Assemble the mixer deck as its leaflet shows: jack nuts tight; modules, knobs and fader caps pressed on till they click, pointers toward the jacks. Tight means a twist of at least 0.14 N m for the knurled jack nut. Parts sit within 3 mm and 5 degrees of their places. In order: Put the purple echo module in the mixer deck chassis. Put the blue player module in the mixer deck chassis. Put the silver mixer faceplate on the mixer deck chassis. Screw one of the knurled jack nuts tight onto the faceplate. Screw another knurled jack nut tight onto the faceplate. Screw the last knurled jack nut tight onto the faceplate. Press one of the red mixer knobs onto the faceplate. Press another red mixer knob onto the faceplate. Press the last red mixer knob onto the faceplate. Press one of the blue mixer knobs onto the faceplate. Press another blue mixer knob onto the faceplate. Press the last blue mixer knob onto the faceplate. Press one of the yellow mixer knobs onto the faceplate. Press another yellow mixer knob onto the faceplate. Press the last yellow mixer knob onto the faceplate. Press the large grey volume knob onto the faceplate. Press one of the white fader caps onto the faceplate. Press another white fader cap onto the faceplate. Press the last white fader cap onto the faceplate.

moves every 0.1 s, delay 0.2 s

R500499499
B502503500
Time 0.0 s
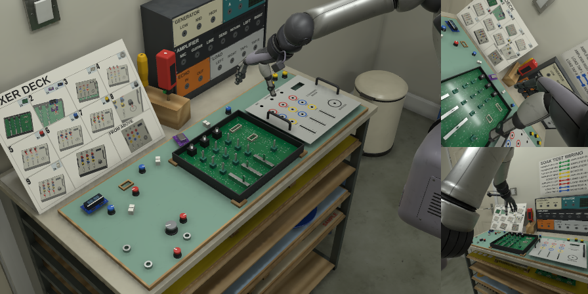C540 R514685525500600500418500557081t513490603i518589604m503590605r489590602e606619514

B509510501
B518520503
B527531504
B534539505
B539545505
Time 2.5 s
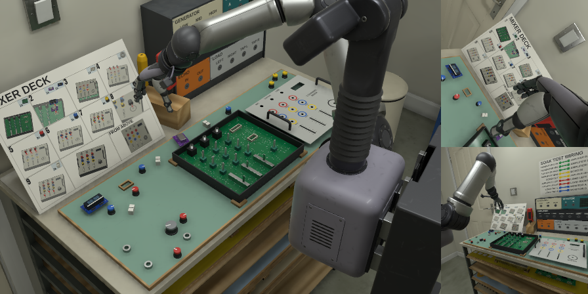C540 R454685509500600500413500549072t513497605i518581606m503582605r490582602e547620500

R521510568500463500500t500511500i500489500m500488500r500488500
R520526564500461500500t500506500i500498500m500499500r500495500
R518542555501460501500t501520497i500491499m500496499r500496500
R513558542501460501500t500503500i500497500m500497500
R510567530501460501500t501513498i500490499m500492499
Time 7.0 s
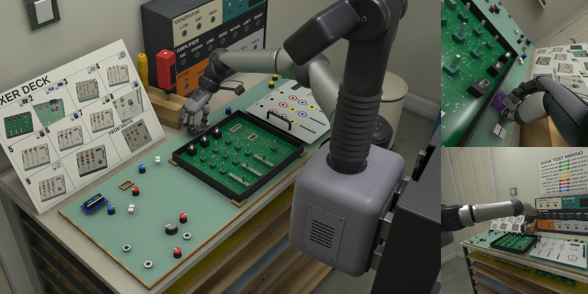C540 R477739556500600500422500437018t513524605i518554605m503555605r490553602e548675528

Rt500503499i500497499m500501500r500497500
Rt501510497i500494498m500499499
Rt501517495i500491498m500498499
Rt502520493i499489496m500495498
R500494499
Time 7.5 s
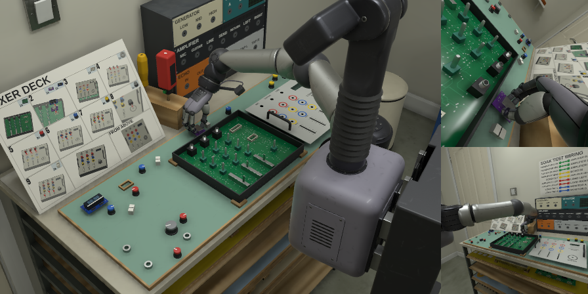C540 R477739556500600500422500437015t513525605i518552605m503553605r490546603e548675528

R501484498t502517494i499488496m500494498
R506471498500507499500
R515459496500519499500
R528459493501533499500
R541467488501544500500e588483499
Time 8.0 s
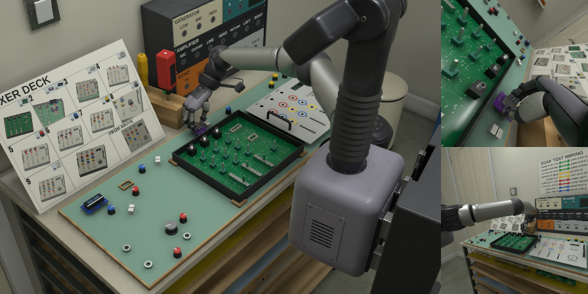C540 R477737556500600500422500437013t512527604i518553605m503553605r490546603e549673528

R551480484500550501500
R555491481499553502500
R555499480499553502500
R554506480499554502500
R549510483500552501500
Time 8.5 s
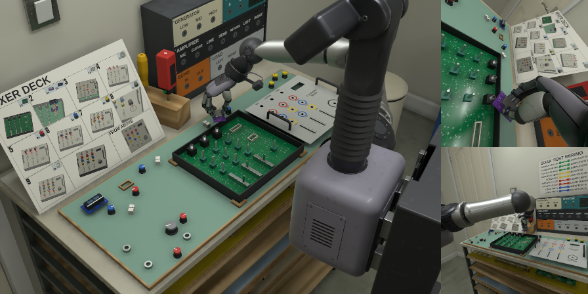C540 R494724553502600501400502491013t512527604i518552606m503553605r490546603e582667527

R542515487501548501500
R532518492501537500500
R521519495500523500500
R511516497
hold
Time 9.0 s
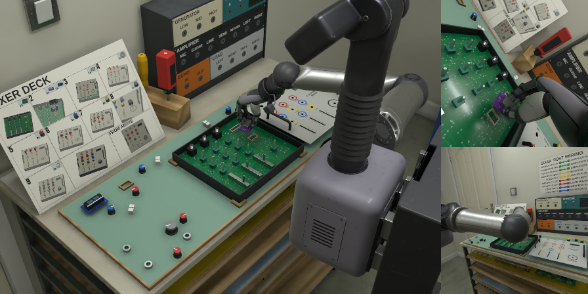C540 R513729546500600500417500556013t512527604i518552606m503553605r490546603e605685515

R501504499
hold
hold
hold
hold
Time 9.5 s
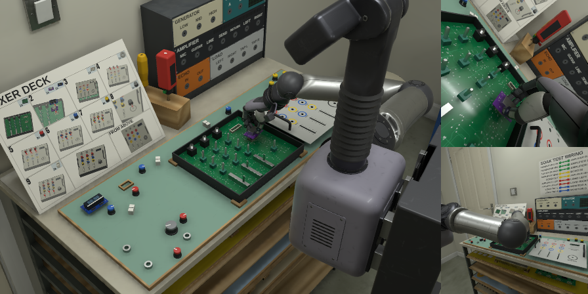C540 R516733545500600500423500564013t512527604i518552606m503553605r490546603e607687513

R499500499501501500500
R498500500
hold
hold
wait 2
R500501499501503504500
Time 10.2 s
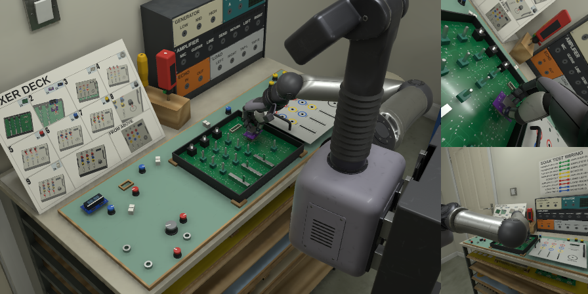C540 R515733546500600501423500564013t512527604i518552606m503553605r490546603e607686514

R501503499501506507500t503517495m501494497
R501506499501506507500
R501507500
R500509500
R500511500
R499515500
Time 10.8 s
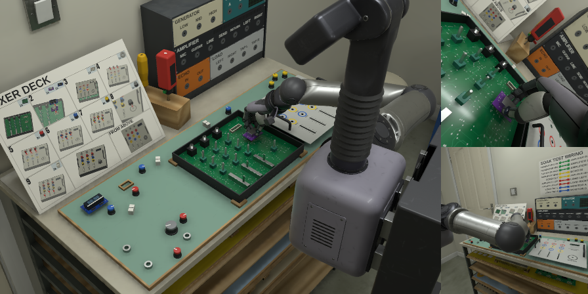C540 R516735546493600502427494568013t513527605i518552605m504552604r490546603e609689511

R500518500
R500517500
R500513500
R500504500t502519493m500497500
R500496500
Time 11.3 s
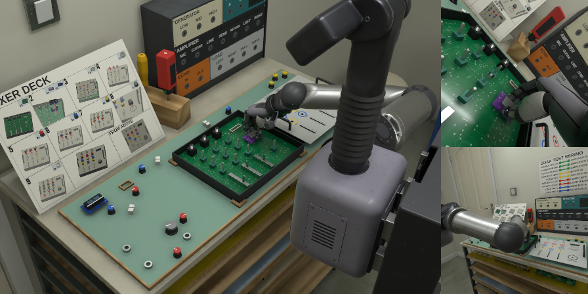C540 R516737545492600503427492568013t513526605i518551605m504552604r490546603e609689511

R500495500
R499495500
R499496500
hold
hold
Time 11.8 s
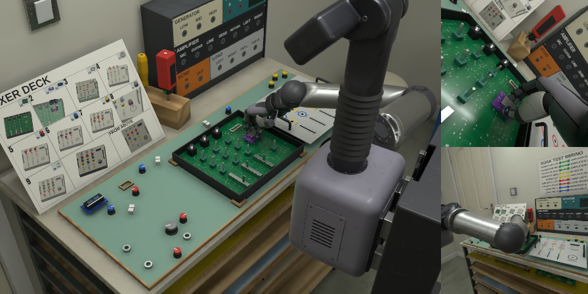C540 R516736546493600502428494569013t513527605i518552606m504553605r490546603e609689511

R499498500t501514495i499491497
R499498499500500499500t500505499i500497499m500499499
R496490499499500496500t500499500i500501500m500501500r500501500
R492480496498500493500t500498500i500502500m500502500r500503500
R477472486498500493500t500498500i500503500m500504500r500504500
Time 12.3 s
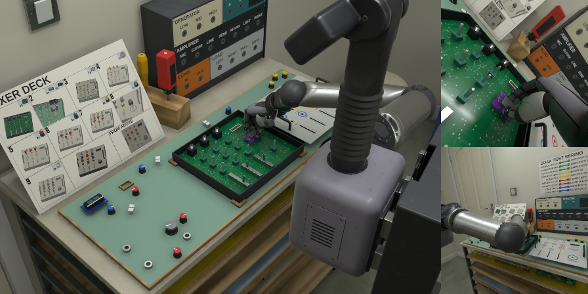C540 R516736546493600502427494569014t513526605i518552606m504553605r490546603e609689511

R461472475t500493500i500507500m500507500r500509500
R444479464500499498500t500489500i500511500m500511500r500517500
R435488458m500507500r500514500
R430495455i500505500
R428500454500499500500e409448516
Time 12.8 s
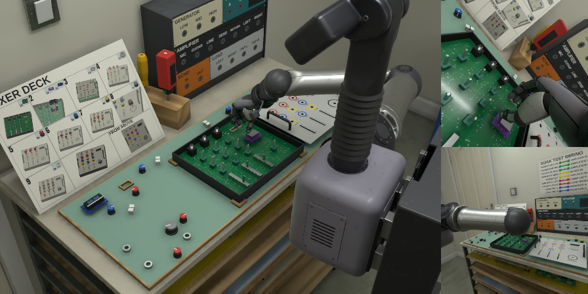C540 R506727540500600500427500569029t513519605i518560606m504561605r489557603e598677521

R427500453e407461506
R427501452500498500500
R427500452
R428500452500498501500
R428499452
